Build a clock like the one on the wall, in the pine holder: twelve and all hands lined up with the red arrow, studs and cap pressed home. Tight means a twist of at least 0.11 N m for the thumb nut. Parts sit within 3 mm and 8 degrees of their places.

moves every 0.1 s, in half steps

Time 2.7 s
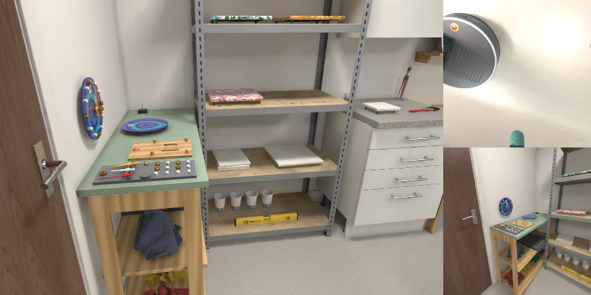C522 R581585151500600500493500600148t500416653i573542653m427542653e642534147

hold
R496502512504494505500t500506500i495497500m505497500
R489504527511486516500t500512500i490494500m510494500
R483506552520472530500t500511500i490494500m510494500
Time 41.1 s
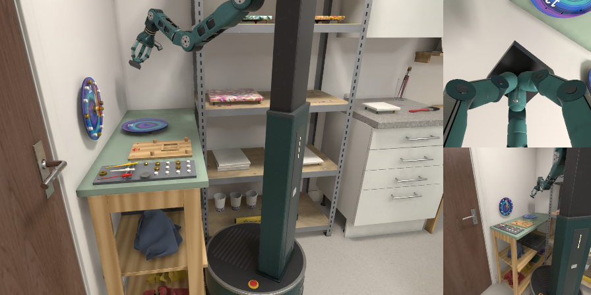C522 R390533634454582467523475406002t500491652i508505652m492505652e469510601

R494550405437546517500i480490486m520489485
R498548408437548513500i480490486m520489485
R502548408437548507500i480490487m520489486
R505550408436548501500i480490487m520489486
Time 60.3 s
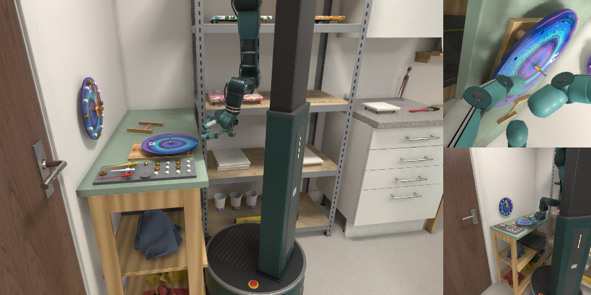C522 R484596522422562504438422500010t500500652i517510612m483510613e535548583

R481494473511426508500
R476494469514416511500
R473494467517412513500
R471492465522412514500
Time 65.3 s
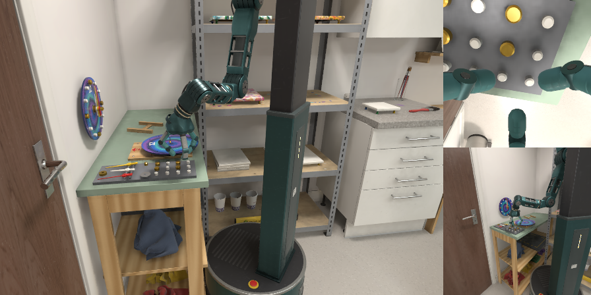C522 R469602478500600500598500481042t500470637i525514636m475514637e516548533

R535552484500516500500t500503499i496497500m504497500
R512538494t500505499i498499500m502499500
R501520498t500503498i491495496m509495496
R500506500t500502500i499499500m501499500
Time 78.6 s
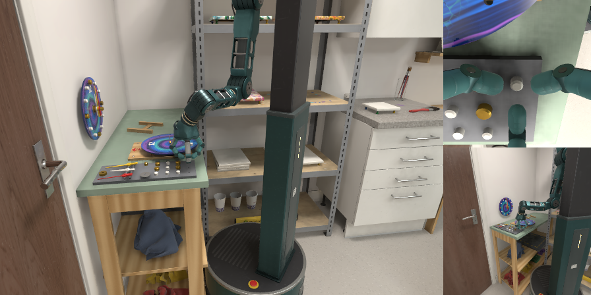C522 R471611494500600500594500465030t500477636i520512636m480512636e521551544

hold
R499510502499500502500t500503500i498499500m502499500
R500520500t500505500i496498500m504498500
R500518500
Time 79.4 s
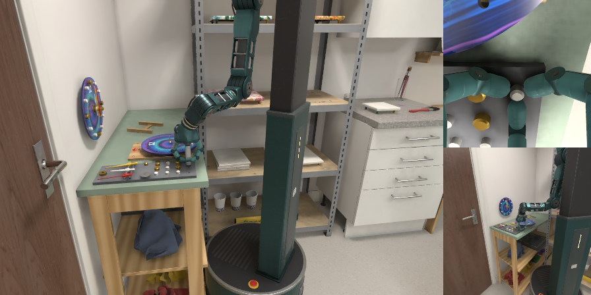C522 R471614494500600500594500465016t500484636i514508636m486508636e521551545

Rt500504500i496498500m504498500
Rt500504500i496498500m504498500
R500498500t500504500i496497500m504498500
R500486500t500500499i498499498m502499498
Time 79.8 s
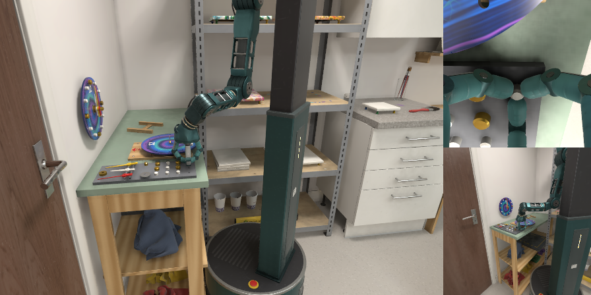C522 R471614494500600500594500465010t500487637i511506638m488507637e521551545

R499468504500502500500t500503497i494496495m506496495
R495450524500512500500t500506494i490494491m510494491
R488440549500524500500
R481440571500534500500t500506496i491495493m509495493
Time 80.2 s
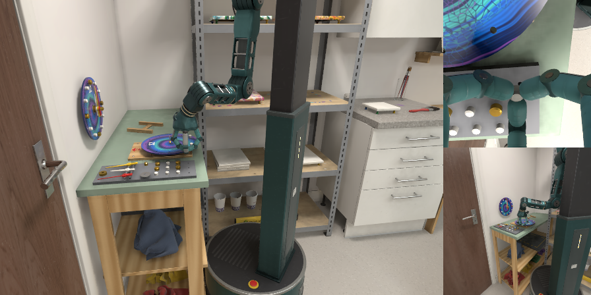C522 R469602501499600499588500453008t500487635i510506636m489506635e522551547

R478448589501542498500
R476456597501548498500
R475466602503550500500
R476482605502552501500
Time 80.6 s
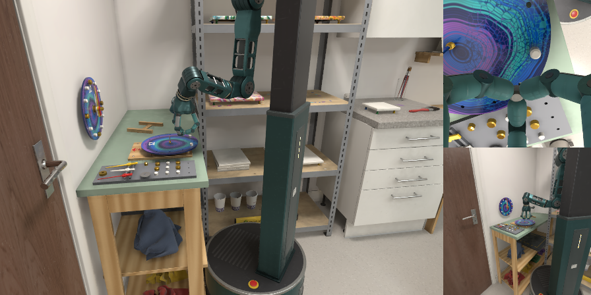C522 R464594523500600499566500425008t500487635i510506636m489506635e523552552

R474496606502552501500
R474512606503552500500
R474526603503550500500
R474536596503548500500
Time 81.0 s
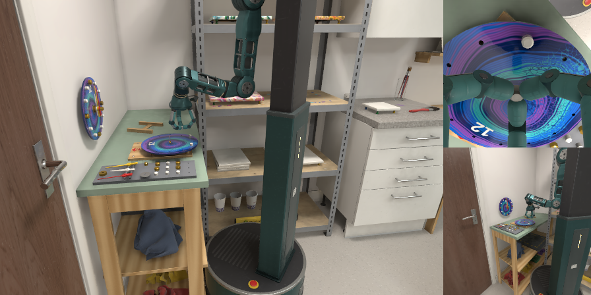C522 R459596543500600499537499407008t500487635i510506636m489506635e524552555

R480540583503542500500
R486538552502526501500
R493532522502510501500
R497518508
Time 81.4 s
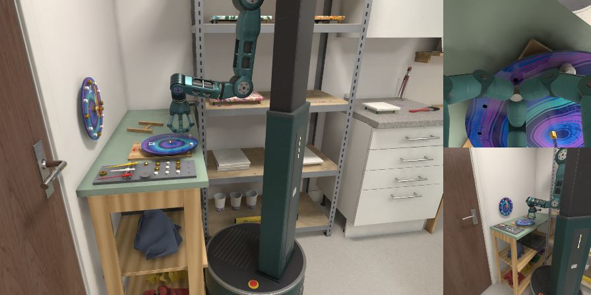C522 R456604556500600500516500401008t500487635i510506636m489506635e523552555

hold
R500500500
hold
hold
R500506500500502500500
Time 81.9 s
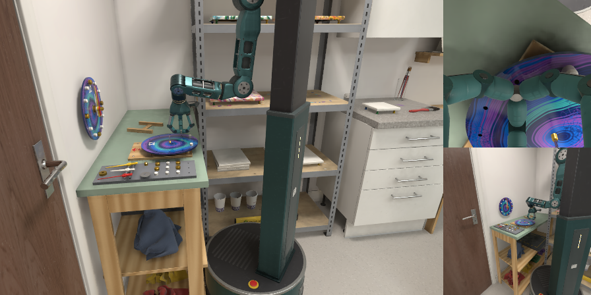C522 R456605556500600500516500401008t500487635i510506636m489506635e523552555

R502512501
R502514501
R500512500
R500508500
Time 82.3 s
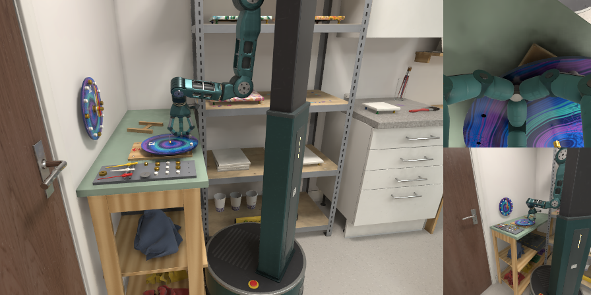C522 R456607556500600500516500401008t500487635i510506636m489506635e523552555

hold
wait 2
R500500500t500503499i495497497m505497497
R500502500t500500501i499500500m501500500
Rt500499500i501500500m499500500
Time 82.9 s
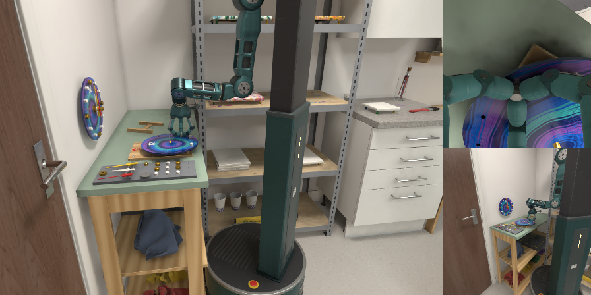C522 R456608556500600500516500401009t500487636i510506636m489506636e523552555

Rt500498500i502501500m498501500
Rt500498499
R500500500t500497500i502501500m498501500
R500492500t500492500i508505500m493504500
R500484500t500493501
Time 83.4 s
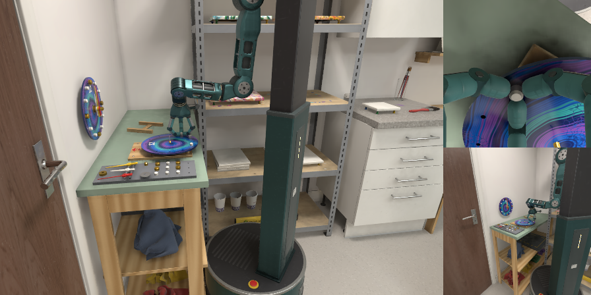C522 R456608556500600500516500401014t500484635i513507636m487508636e523552555

R500474497500498500500
R500468487500496500500t500498501m497502501
R504466455500484500500i501501501
R509466422498472499500
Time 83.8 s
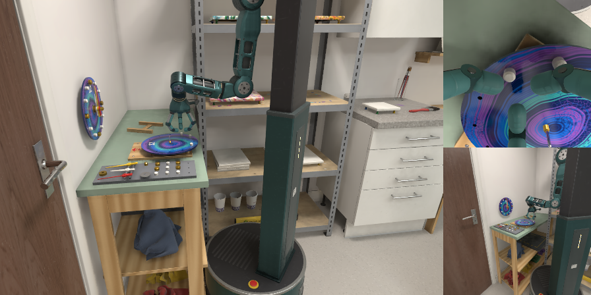C522 R457601551500600500521500402029t500477637i520511636m480511636e523552555

R511468400498464499500
R510470392500460500500
R511476390500460500500
R512484388498460499500
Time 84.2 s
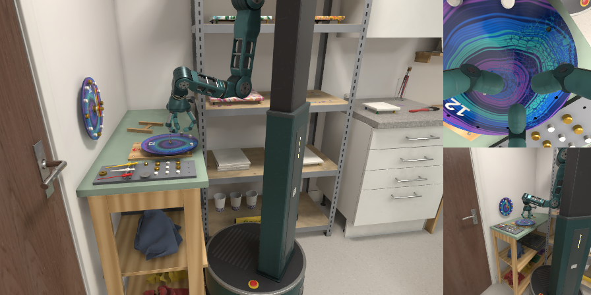C522 R459594528499600501548501412030t500477637i520512637m480512637e520551550

R512496386498458499500
R512506386498458499500
R510518387498458499500
R509526389497460500500
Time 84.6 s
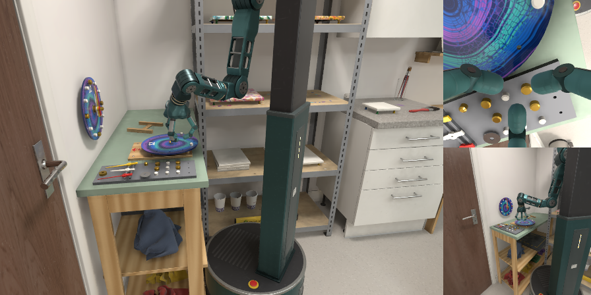C522 R462595503500600501573501432030t500477637i520512637m480512637e516550541

R510534392497462500500
R511540393498462499500
R510542402498464499500
R509544416497468500500
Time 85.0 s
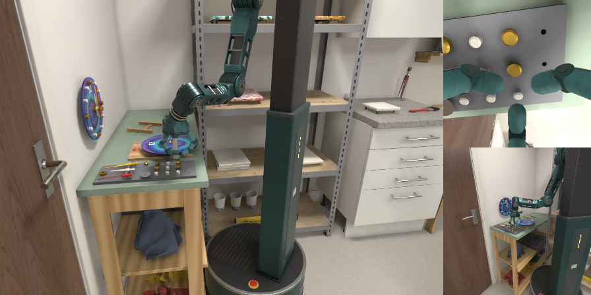C522 R464604480500600501590500456030t500477637i520512637m480512637e512546529

R506540446497480500500
R503534477497492500500
R499520494
hold
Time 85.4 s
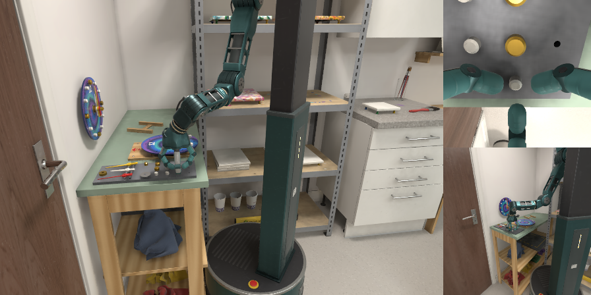C522 R465611473500600500594500465030t500477637i520512637m480512637e511544524

hold
R500500503500500500500
R499502502t500503500i497498500m503499500
R499510502t500506500i495497500m504497500
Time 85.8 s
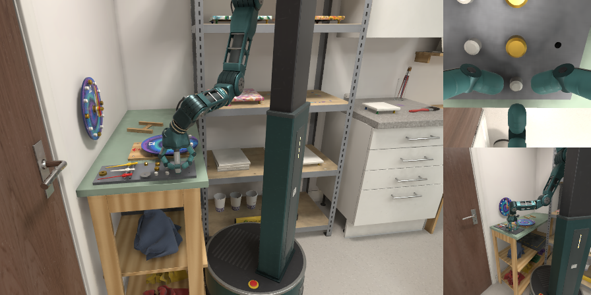C522 R465611473500600500594500465030t500477637i520512637m480512637e511544525

R499518502
R499518502t500504500i495497500m505497500
R500512500t500504500i495497500m505497500
Ri495497500
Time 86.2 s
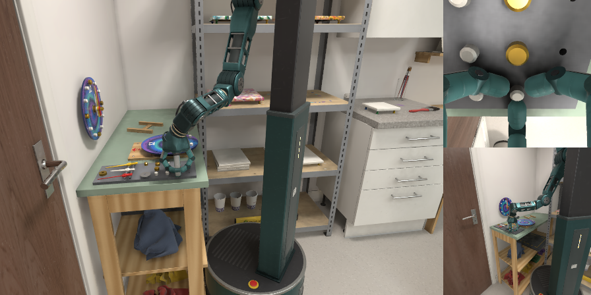C522 R464614473500600500593500464016t500483637i514508637m486508637e511544524

Rt500504500i495497500m505497500
Rt500504500i495497500m505497500
Rt500500499i499499499m501500499
Rt500502497i496497496m504498496
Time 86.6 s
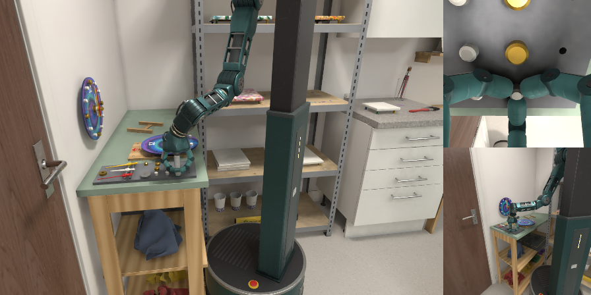C522 R465614473500600500594500465010t500486637i511506638m489507638e511544524

R500500500t500505495i492495493m508495493
R500482500t500507495i490494492m510494492
R500462507500502500500
R498458542500516500500
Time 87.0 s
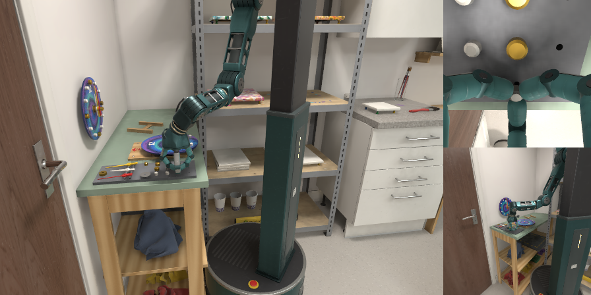C522 R465612473500600500593500464008t500487635i510506636m489506636e512544525

R498464582500530500500
R499474610500540500500
R498480622501546498500
R497482623503548500500
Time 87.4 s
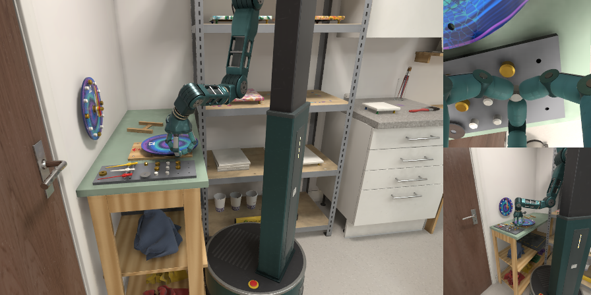C522 R464604495500600499580499439008t500487635i510506636m489506636e516549539

R498486612502544501500
R500504576502530501500
R501518536503514500500
R499514512
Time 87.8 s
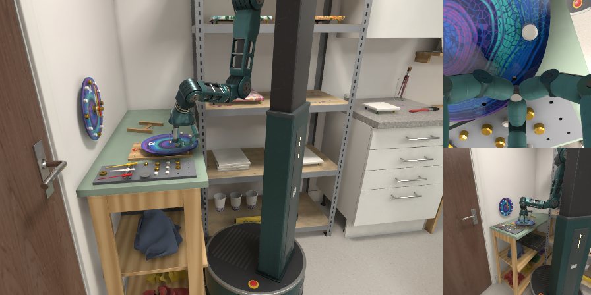C522 R464604512500600500563500423008t500487635i510506636m489506636e520551547

R499506502
hold
hold
R500504500
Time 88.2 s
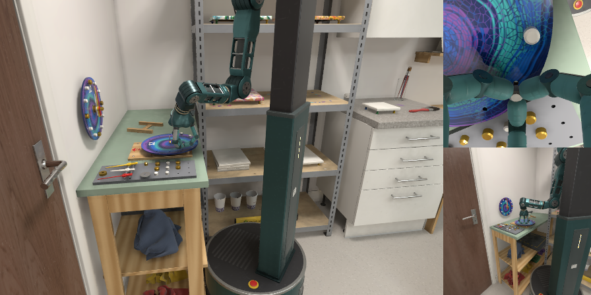C522 R464605512500600500563500423008t500487635i510506636m489506636e520551547

R498510499498500499500
R498514499
R498514499
hold
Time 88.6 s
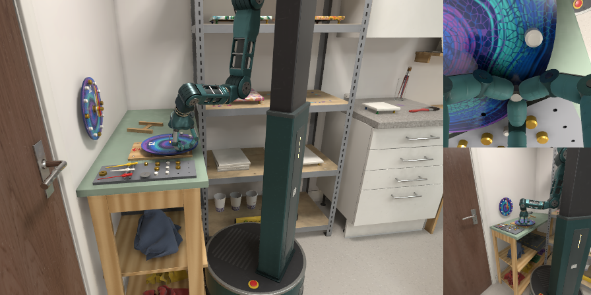C522 R464607512500600500563500423008t500487635i510506636m489506636e519551547

hold
hold
R500502500t500503499i495497497m505497497
Rt500500501i499500500m501500500
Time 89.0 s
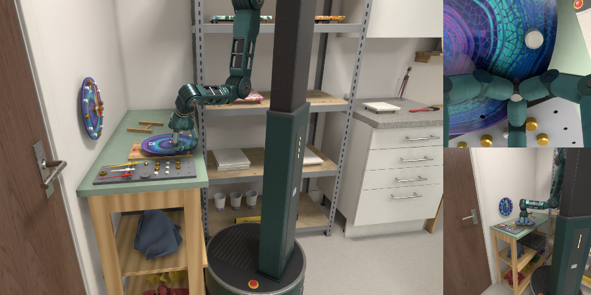C522 R464608512500600500563500423008t500487635i510506636m489506636e519551547

Rt500499500i501500500m499500500
Rt500498500i501501500m498501500
Rt500498499i502501499
R500500500t500497499i502501499m498501499
R500492500t500491500i509505500m492504500
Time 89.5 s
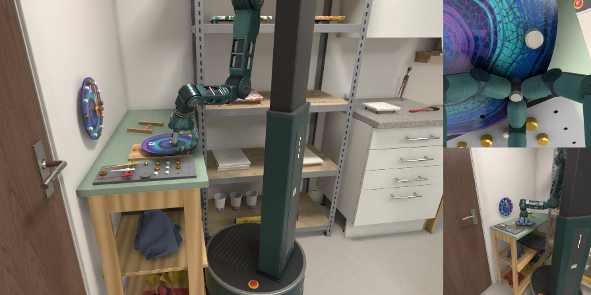C522 R464608512500600500563500423013t500484635i512507636m487507636e519551547

R500484500t500491501i510506501m491505501
R501476498t500493501
R499472492500496500500
R499472462500484500500m498501500
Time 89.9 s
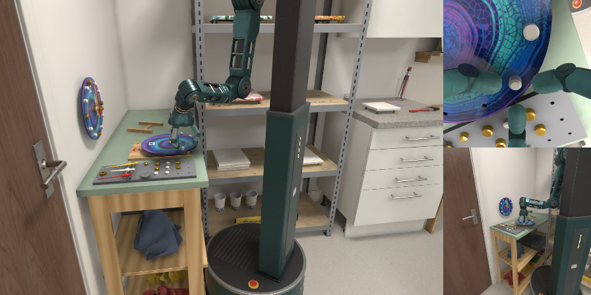C522 R464604512500600500564500423032t500475636i521512636m479512637e519551547

R498476430500472500500
R498494410500464500500
R497514402500460500500
R499532409500464500500
